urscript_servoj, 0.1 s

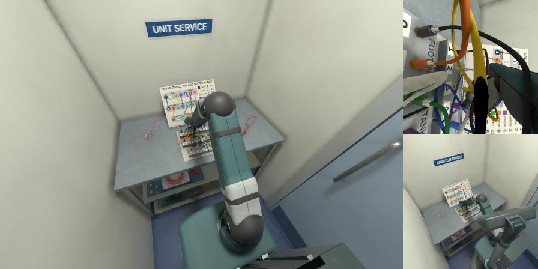R joints 1 42 101 -13 -52, 719 -31 68, 38 -48 -79, 79 61 0, 2, tips 17 34 106, 18 56 109, 7 45 63. Torso joints 639. Base. Head -19 47. Camera 16 147 740, 65 -22 -73, -32 -95 0
servoj([0.0216, 0.7260, 1.7604, -0.2322, -0.9104])
rq_move(251)
set_thumb([0.017, 0.034, 0.106])
set_index([0.018, 0.056, 0.109])
set_middle([0.007, 0.045, 0.063])
set_torso([0.639])
set_base([0.000, 0.000, 0.0000])
set_head([-0.3274, 0.8204])

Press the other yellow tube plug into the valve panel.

servoj([0.0271, 0.7550, 1.7552, -0.2558, -0.9139])
rq_move(255)
set_thumb([0.018, 0.038, 0.105])
set_index([0.019, 0.051, 0.106])
set_base([0.000, 0.000, -0.0002])
